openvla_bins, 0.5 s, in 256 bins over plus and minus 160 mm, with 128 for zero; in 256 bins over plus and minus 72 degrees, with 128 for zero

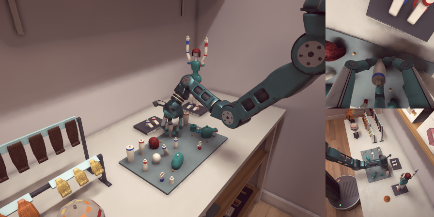R 35 108 1064, -11 89 45, 80 -19 57, 16, tips 0 -16 152, 14 8 152, -15 8 152. Base. Camera 596, -2 -90 -44

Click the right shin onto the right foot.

126 105 118 128 129 128 1 128 135 125 121 124 124 136 123 124 128 128 128
